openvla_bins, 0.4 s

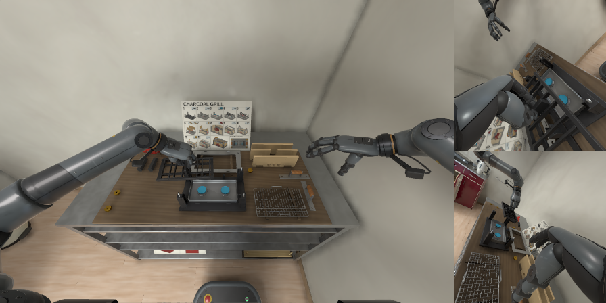R 334 37 514, -26 57 78, -82 -55 13, 96, tips 17 -13 122, 29 106 123, 6 107 125, -18 107 121. L -169 50 618, 0 50 87, -100 0 -1, 4, tips 17 -36 123, 24 -57 125, 6 -56 124, -13 -42 57. Base. Head 0 45. Camera 693, 0 -71 -71

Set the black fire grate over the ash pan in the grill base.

128 128 128 128 128 128 255 128 128 128 128 128 128 128 128 128 128 128 128 195 147 127 128 128 128 0 128 128 128 128 128 128 128 128 128 128 127 128 128 128 128 128 128
